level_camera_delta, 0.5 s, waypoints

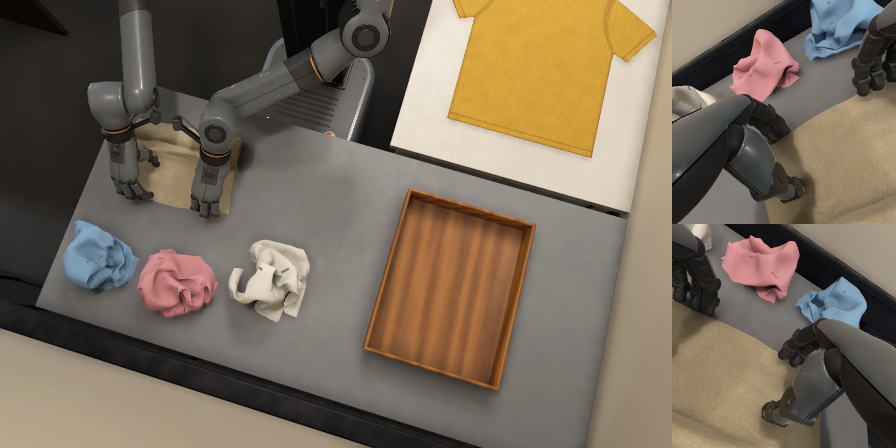R -446 1141 348, 17 99 -2, -24 2 -97, 60, tips 17 9 123, 27 85 125, 6 85 125, -16 85 121. L -309 1141 313, -16 99 5, 19 -2 98, 60, tips 17 -9 124, 27 -84 124, 6 -85 124, -16 -85 121. Base. Camera 1165, 0 98 20, 100 0 0

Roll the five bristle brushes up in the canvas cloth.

R499503500500500500499t500499500i500500500m500499499r500500500 L500503499500500500501t500501500i500500500m500500500r500500500 B500500500
